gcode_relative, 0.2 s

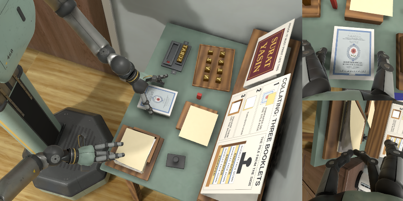R 432 -162 69, 79 35 -50, 46 21 86, 0, tips 0 -6 146, 23 83 143, 0 8 148, -23 90 139. L 526 152 48, 62 -4 -79, -6 -100 0, 126, tips 0 76 145, 23 -101 131, 0 -74 147, -23 -101 131. Base. Camera 738 -511 1413, -15 42 -90, 96 27 -4

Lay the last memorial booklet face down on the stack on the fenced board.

T1 G91 G1 X3.3 Y0.2 Z-0.5 A0.0 B0.1 C0.5 S0.0
T2 G91 G1 X-0.4 Y-0.6 Z-10.2
